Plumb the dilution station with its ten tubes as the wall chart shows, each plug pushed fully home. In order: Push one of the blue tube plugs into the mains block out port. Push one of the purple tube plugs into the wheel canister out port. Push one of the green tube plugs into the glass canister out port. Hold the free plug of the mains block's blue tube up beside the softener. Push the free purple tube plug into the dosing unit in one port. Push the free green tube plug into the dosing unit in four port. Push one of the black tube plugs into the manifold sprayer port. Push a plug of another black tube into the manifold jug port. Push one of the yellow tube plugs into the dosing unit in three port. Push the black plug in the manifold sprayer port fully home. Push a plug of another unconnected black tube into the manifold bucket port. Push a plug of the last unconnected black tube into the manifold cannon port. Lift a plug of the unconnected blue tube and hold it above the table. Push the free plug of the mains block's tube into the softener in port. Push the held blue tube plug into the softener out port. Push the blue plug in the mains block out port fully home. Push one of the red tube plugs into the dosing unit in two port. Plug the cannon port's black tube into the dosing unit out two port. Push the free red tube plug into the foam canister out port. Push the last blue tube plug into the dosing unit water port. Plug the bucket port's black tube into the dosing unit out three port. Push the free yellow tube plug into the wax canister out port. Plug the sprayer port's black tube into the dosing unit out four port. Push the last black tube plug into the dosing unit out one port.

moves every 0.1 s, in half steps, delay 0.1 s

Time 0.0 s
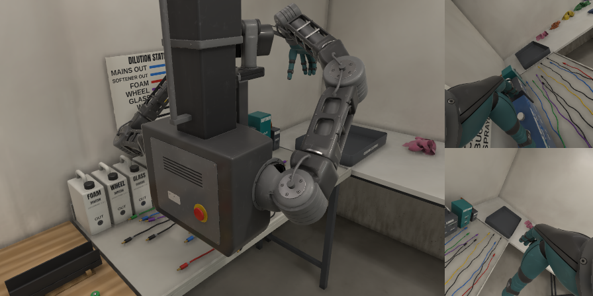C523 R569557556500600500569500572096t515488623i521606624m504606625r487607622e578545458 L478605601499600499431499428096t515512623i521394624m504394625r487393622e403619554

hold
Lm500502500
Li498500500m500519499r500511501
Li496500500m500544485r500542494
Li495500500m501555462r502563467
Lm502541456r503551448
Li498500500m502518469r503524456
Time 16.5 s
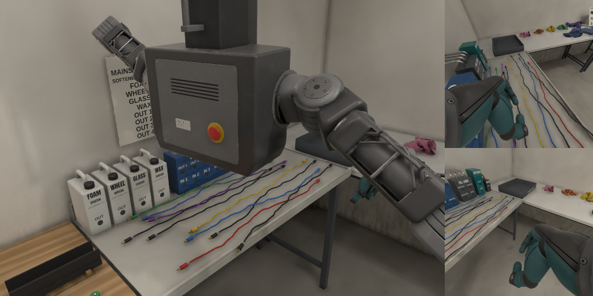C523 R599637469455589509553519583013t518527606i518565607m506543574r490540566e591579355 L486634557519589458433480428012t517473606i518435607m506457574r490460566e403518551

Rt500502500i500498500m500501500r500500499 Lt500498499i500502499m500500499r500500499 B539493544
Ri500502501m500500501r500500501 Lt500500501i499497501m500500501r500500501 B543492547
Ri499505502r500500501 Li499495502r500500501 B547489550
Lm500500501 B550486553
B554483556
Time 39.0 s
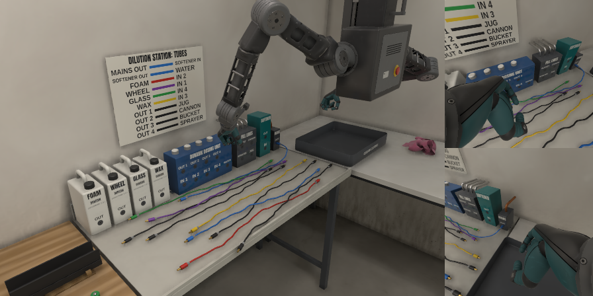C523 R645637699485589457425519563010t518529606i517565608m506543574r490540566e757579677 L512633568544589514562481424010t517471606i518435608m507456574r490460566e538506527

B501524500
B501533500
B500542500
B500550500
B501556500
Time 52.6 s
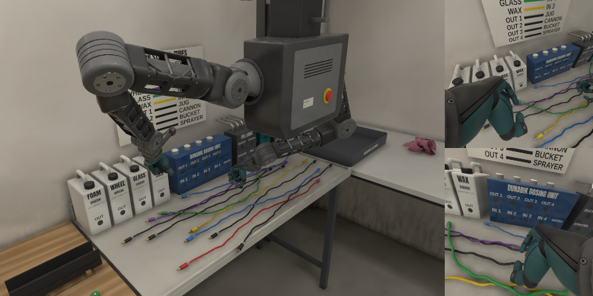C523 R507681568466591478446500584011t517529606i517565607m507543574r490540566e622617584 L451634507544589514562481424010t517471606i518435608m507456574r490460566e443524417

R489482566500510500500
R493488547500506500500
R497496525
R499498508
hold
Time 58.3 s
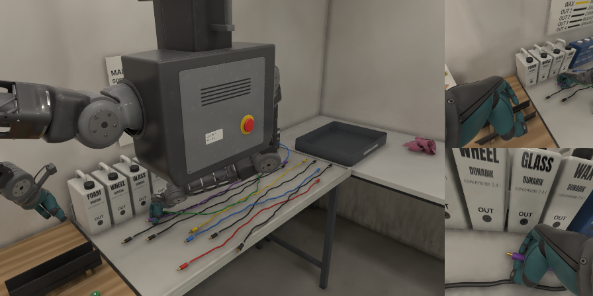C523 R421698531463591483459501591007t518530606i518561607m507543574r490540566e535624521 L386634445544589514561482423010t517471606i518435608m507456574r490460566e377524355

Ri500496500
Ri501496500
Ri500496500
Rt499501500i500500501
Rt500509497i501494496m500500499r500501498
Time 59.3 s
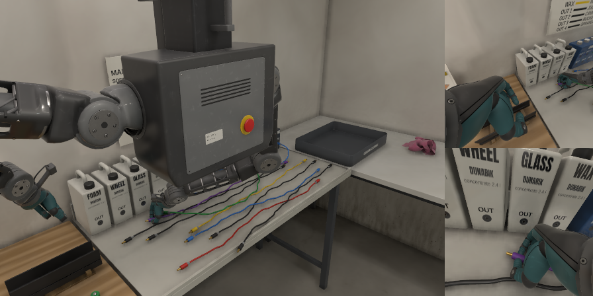C523 R422698530464592483459501591001t519533606i519555607m507543571r490540563e536623521 L385634444544589514561482423010t517471606i518435608m507456574r490460566e377524355

R493456495496512500500t501516491i504483490m500500497r500500497e502498500
R489468491494522501500t500511493i502486492m500500497r500501497e490506485
R484478486492532501500t500508495i502489494m500500497r500501497e478514466
R482486484490538501500t501510494i503487492m500500497e473518457
R482486484488538501500t501513493i501484490m500500497r500501498
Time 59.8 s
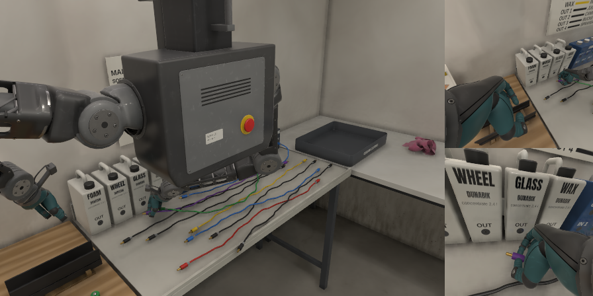C523 R420689529461591485474504596001t518534606i520556609m507544566r490541558e535625518 L386634445544589514561482423010t517471606i518435608m507456574r490460566e377524355

R484488486490538501500t502512493i502485491m500501498
R484488484490538499500t501509495i503487493r500501499
R482490484490538499500m500501499r500501499
R482490484490538501500t501512493i503485491
R484496484490538501500t501511493i503486491
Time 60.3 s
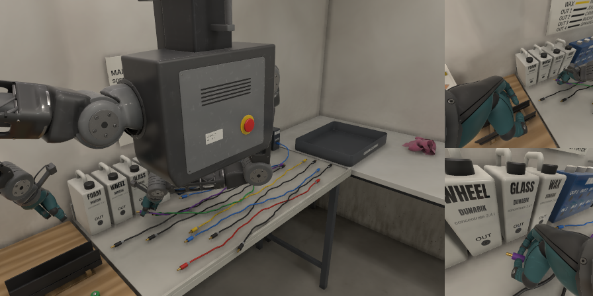C523 R415685525455589490508515599002t518533607i518556609m507545563r490542556e526628506 L386634444544589514561481423010t517471606i518435608m507456574r490460566e377524355

R484498484490538501500t501509494i503487492e456502465
R482500486490538499500t501508495i502488493
R480502486488536499500
R482506484488536501500e452494485
R482506484490538501500t502508495e453490509
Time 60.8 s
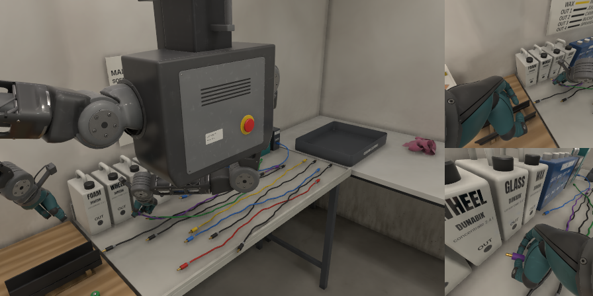C523 R411685521453588497540525588002t517534607i521556609m507545562r490543555e514629496 L386634444544589514561482423010t517471606i518435608m507456574r490460566e377524355

R482504486490538501500i499488492e450488518
R480504486490536499500t503511494i499486491e451486516
R481508490490532499500t503510494e451486516
R478508500492526501500t503508495i500488493e456484517
R475510513496516500500e460484523
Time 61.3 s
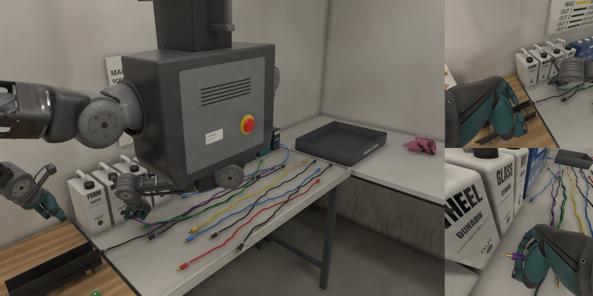C523 R406687518452588505566532568002t517534607i521556609m507545562r490543555e502626499 L386634444544589514561482423010t517471606i518435608m507456574r490460566e377524355

R476510519e467484528
R485508514498502500500e480490520
Rt502511494i503487492
Rt501509495i502489493
hold
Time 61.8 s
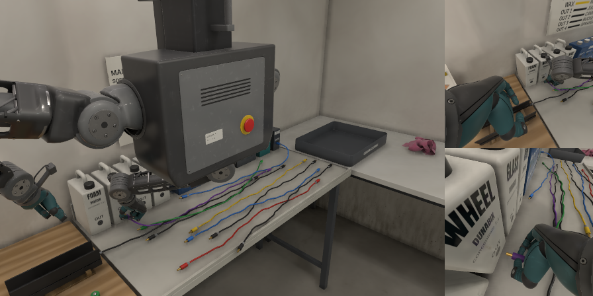C523 R401689521452588507571534561002t519533607i518556609m507545562r490543555e495623504 L385634444544589514561482423010t517471606i518435608m507456574r490460566e377524355

Ri503488493
hold
hold
Rt502511494i503487492
Rt502508495i503488493
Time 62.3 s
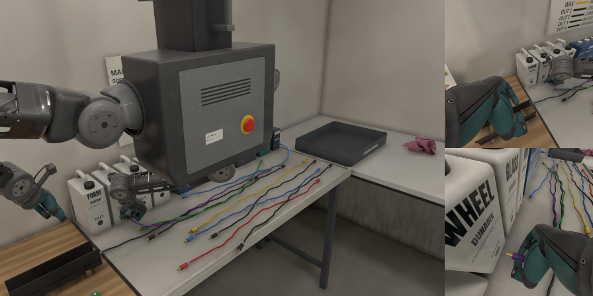C523 R401689521452588506571534561002t518533607i518556609m507545562r490543555e495623504 L386634444544589514561482423010t517471606i518435608m507456574r490460566e377524355

hold
Rt501510495
R498500500t501508495
R491500507502502502500
R485500514504502504500t501509495e485492512
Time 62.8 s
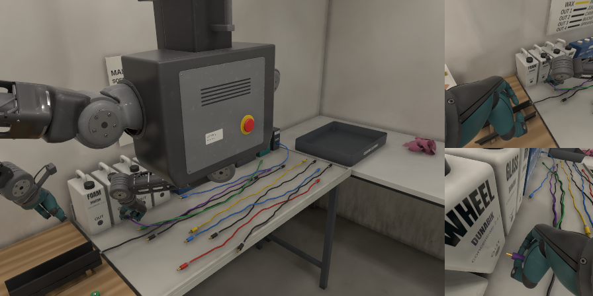C523 R401689521452588506571534562002t519533607i518556609m507545562r490543555e495623504 L386634444544589514561482423010t517471606i518435608m507456574r490460566e377524355

R483500514504502504500e484490518
R485500514t501511494i503486491e486490518
R487500511t501510495i503487492e486490516
R491500509t501508495i502488493e487490513
R495500507e493494509
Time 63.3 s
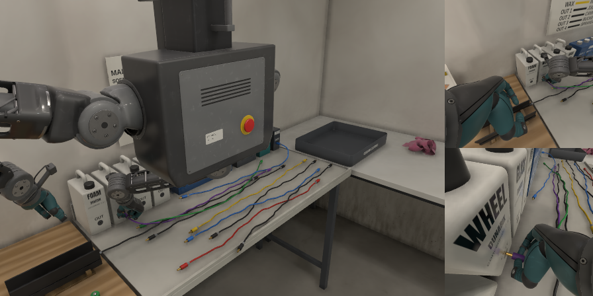C523 R398689524450586509571534561002t518533607i518556609m507545562r490543555e491620507 L386634444544589514561482423010t517471606i518435608m507456574r490460566e377524355

Rt501509495i501487492
Rt501512493i497485489
R492494501t502514492i498483488
Rt503516491i501481487
Rt504518489i503480486
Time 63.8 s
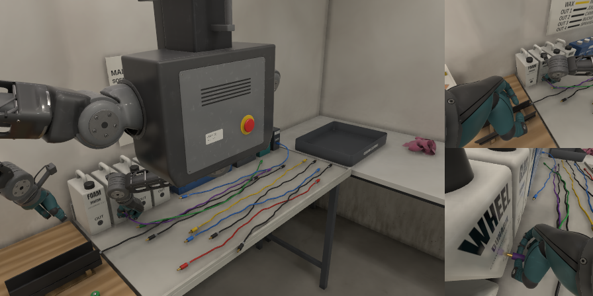C523 R397689525451587509571534561002t518534607i520556608m507545562r490543555e490620508 L386634444544589514561482423010t517471606i518435608m507456574r490460566e377524355

Rt504520487i505479485
hold
hold
R494494505
R491492509e491492513
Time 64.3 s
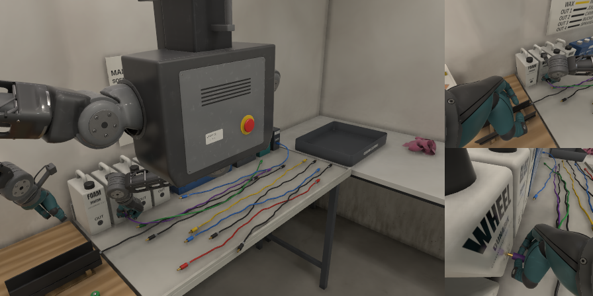C523 R397689525451586509571534562002t518534607i519556608m507545562r490543555e490620508 L386634444544589514561481423010t517471606i518435608m507456574r490460566e377524355

R485490514e486488518
R480490518e482486518
R482492516e483486514
R480492518e485486514
R480492518e485486514
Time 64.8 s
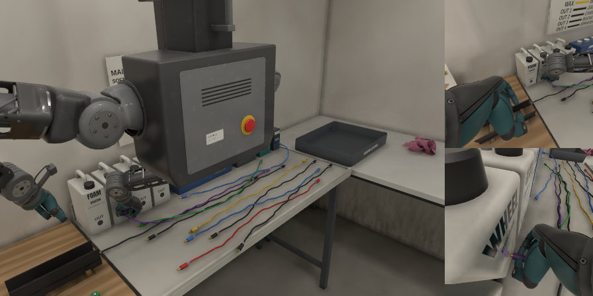C523 R396688526451587509571534561001t517534606i518556608m507545562r490543555e488617511 L386634444544589514561481423010t517471606i518435608m507456574r490460566e377524355

R478490521e485486514
R480490518e485486514
R478488521e485486514
R480488518502500504500t503519488e489488513
R480490518505502506500e491490511
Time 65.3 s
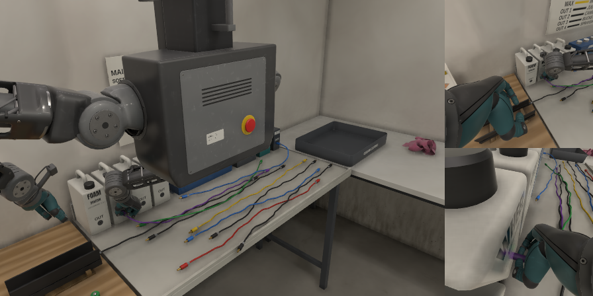C523 R395688527451587509572534561001t516534606i518556609m507545562r490543555e486615514 L386635444544589514561481423010t517471606i518435608m507456574r490460566e377524355

hold
hold
hold
hold
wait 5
R495490507502498502500t503510495i503488493e503498512
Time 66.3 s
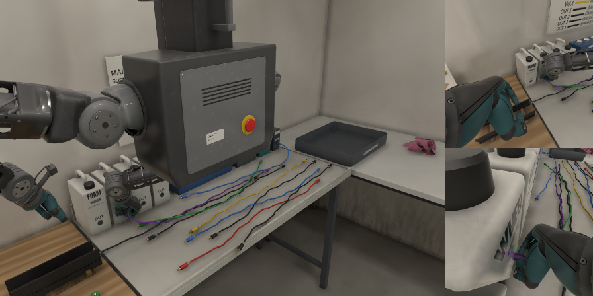C523 R394688527450586510572534561001t515535606i518556609m507545562r490543555e485615516 L386635444544589514561481423010t517471606i518435608m507456574r490460566e377524355

R510486499t501500500i500499500e518504518
R525470491t500498500i500502500
R542456483502494500500t499496501i500503499
R559456485504484498500t499493502i499509499m500499503r500499503
R568462492508474495500t501496500m500499507r500498506
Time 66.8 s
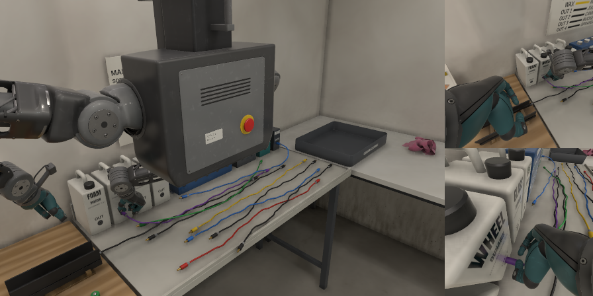C523 R401681525449585510569534564005t515532607i518559609m507545562r490543555e492617520 L385634444544589514561482423010t517471606i518435608m507456574r490460566e377524355

R567478503509466495500m500498507r500498508
R561494507509462495500t502500498i500501499m500499507e578506535
R558500514510462497500m499500505r500500504e576502534
R556500514512462497500t501500500r500500503
R556500516512462497500m500501502
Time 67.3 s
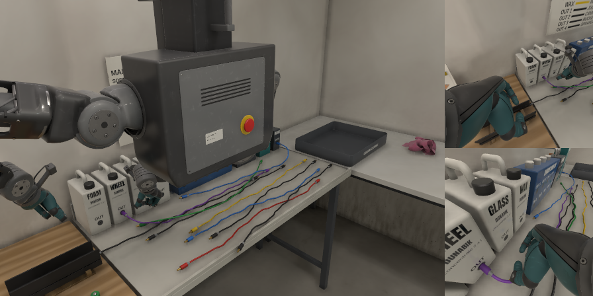C523 R417677526450586502546525585011t517529606i517565608m506543572r490541564e512618530 L385634444544589514561482423010t517471606i518435608m507456574r490460566e377524355

R554500514510464497500
R554500514510464497500
R554500514510464497500
R556500516510462497500e561462543
R556500514510462497500e559458542
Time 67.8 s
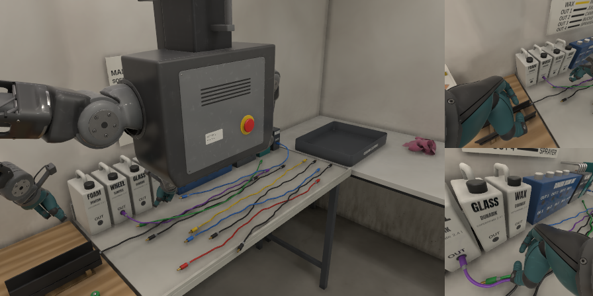C523 R432677530453588494516515598011t517528607i518565608m507544574r490540566e530613541 L385634444544589514561482423010t517471606i518435608m507456574r490460566e377524355

R554504514510464497500e558458534
R554508512510464497500e555458528
R552518512510464497500
R550526513510466497500
R547534511508470497500
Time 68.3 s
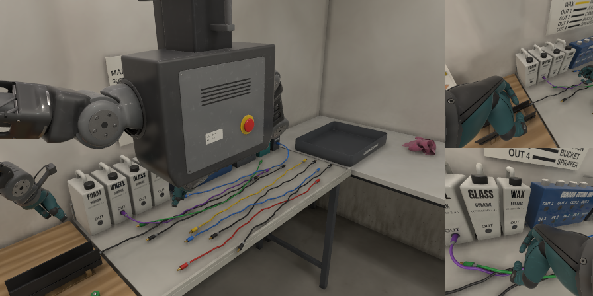C523 R446680533459590488483505598011t517528607i518565608m507544574r490540566e545602549 L386634444544589514561482423010t517471606i518435608m507456574r490460566e377524355

R545538507508472497500
R535536506506476497500
R525528503504484500500
R512514503502492500500
hold
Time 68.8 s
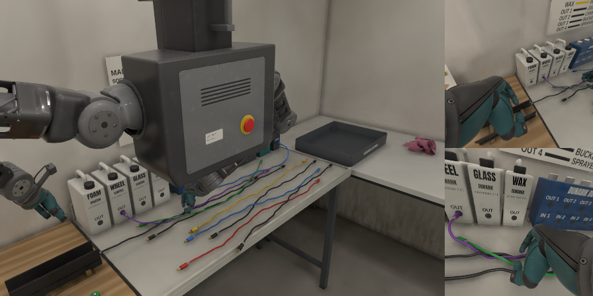C523 R455688534464592485463500593011t517528607i518565608m507544574r490540566e553597551 L385634444544589514561482423010t517471606i518435608m507456574r490460566e377524355

R500500502
hold
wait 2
R481504494500502500500
R462508486500504502500
R447514480500506502500e453534489
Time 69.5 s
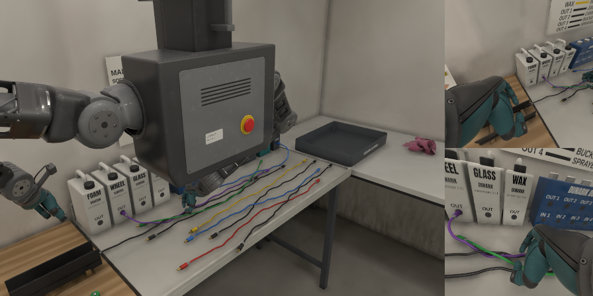C523 R455689534464592485463500593011t517528607i518565608m507544574r490540566e552598550 L386634445544589514561482423010t517471606i518435608m507456574r490460566e377524355

R447518480498508502500
R462524488
R483528494500504500500
R498518498
R500506502
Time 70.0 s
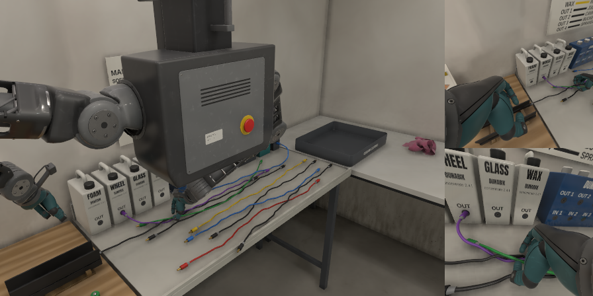C523 R444694531462591486467500595011t517528607i518565608m507544574r490540566e542606547 L385634444544589514561482423010t517471606i518435608m507456574r490460566e377524355

R500500502
Rt500505500i500495500
hold
hold
Rt500502500i500495500
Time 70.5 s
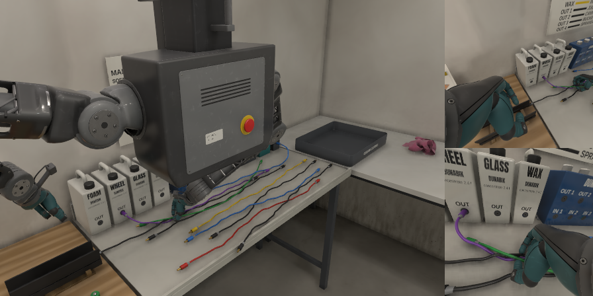C523 R444695531462592487468500595006t517532607i518562608m507544574r490540566e542606546 L385634444544589514561482423010t517471606i518435608m507456574r490460566e377524355

Ri500495500
Rt500502500i500495500
Rt500503500i501495500
Rt500503500i501495500
Rt500503500
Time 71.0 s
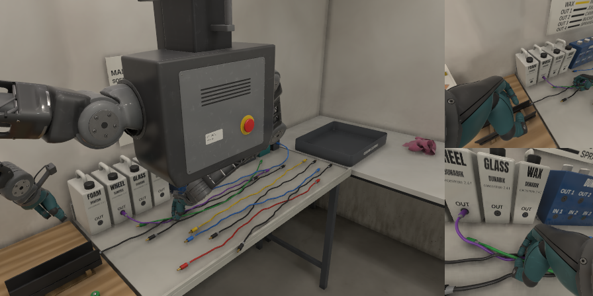C523 R444695531462592487468500595000t517535607i519555608m507544574r490540566e542606546 L385634444544589514561482423010t517471606i518435608m507456574r490460566e377524355

Rt500503500i500497500
R500498500500498500500t500504500i500495499
R503488506500496500500t500505499
R505476511500494500500t500506499i501496498
R508470515500494500500t500506499
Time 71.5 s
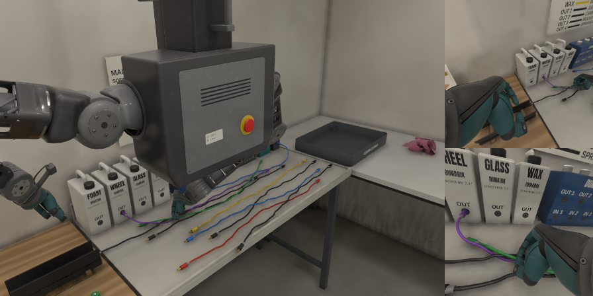C523 R444694531462592486466500594000t517539607i519550608m507544574r490540566e543605547 L385634444544589514561482423010t517471606i518435608m507456574r490460566e377524355

R507474511500494500500
R505484506500496500500t501507498
Rt501503497i500498498
Rt502506495i501495496m500500499r500500499
Rt502511492i502490493m500500498r500500498
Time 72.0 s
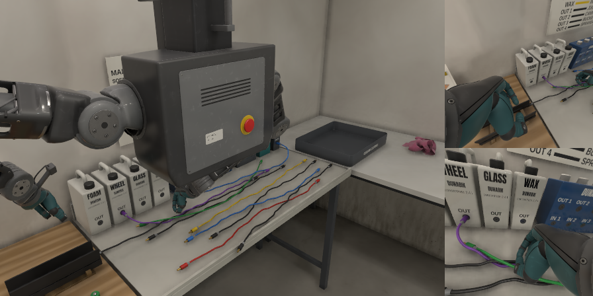C523 R446689533463592485463500593000t517541608i519552609m507544574r490540566e546601550 L385634444544589514561482423010t517471606i518435608m507456574r490460566e377524355

Rt504519486i504483487m500500497r500500497
Rt503516489i503486490m500500497r500500497
Rt502510493i502492494m500500497r500500497
Rt501505496i501496497m500500497r500500497
Rt501502498i501499499m500500497r500500497
R500502500t501501498i501500499
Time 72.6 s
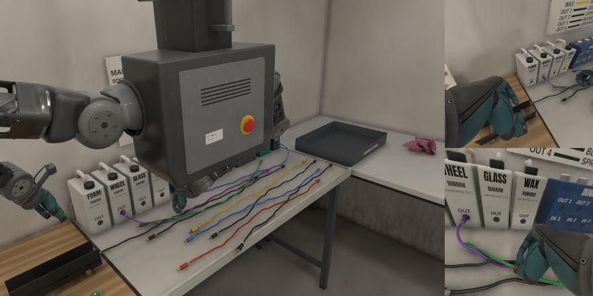C523 R446689533463592485463500593000t517541606i519551607m507544569r490541561e546601550 L385634444544589514561482423010t517471606i518435608m507456574r490460566e377524355

R493506493500504500500t501498499i500503500m500500501r500500501
R489512487500506500500t500494500i499507501m500500505r500500504e481514492
R488514485500506500500t500486502i499514501m499500506r500499506
R491514491500506500500i498512500m499500505r500500505
R497518494t500492501
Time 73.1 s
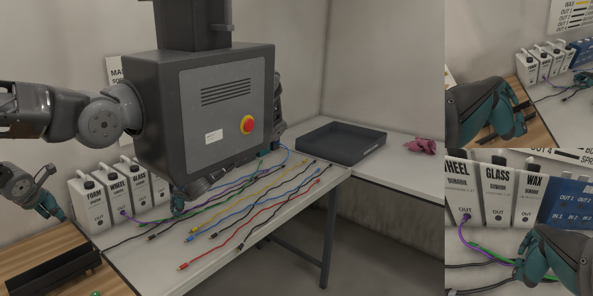C523 R443691531462591486466500594006t517532607i519562608m506544573r490540564e543604548 L385634444544589514561482423010t517471606i518435608m507456574r490460566e377524355

R498518496t500498499i499502500m500500501
R500522500
R500522502t500501499i500499500
R500514500
hold
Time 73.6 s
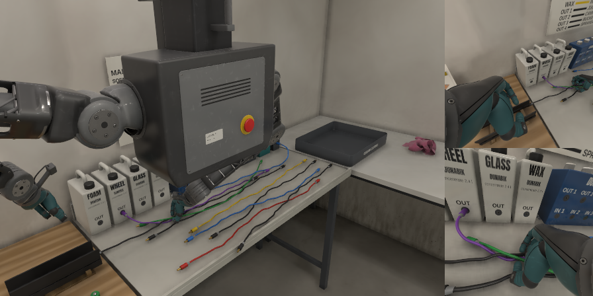C523 R443696531462592487467500594012t517528606i518566608m506544574r490540566e541607546 L386634444544589514561482423010t517471606i518435608m507456574r490460566e377524355

Ri500499500
Rt500504500i500495500
hold
Rt500504500i500495500
Ri501495500
Ri501495500
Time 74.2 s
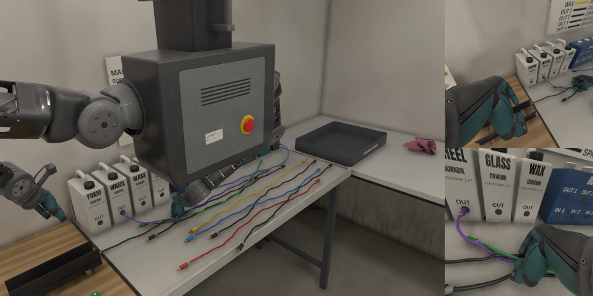C523 R443697531462592487467500594007t517531606i518562608m506544574r490540566e541607546 L386634444544589514561482423010t517471606i518435608m507456574r490460566e377524355

Rt501502500i501494499
Rt500503500i500494499
Rt500503500i500495499
Rt500503500i501495500
Rt500503500
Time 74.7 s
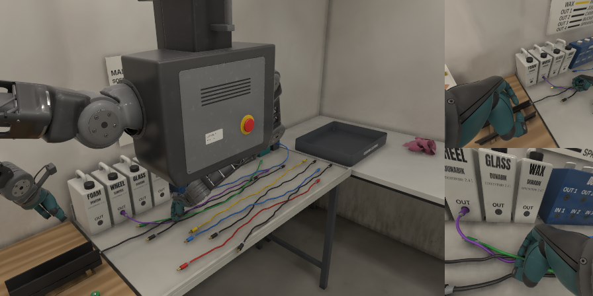C523 R443697531462592487467500594000t517535606i519554608m506544574r490540566e541607546 L385634444544589514561482423010t517471606i518435608m507456574r490460566e377524355

Rt500504500i501495499
Rt500505499i501494498
Rt500501499i500498499
Rt501510494i502490493m500500498r500500498
Rt502518488i503483487m500500497r500500497
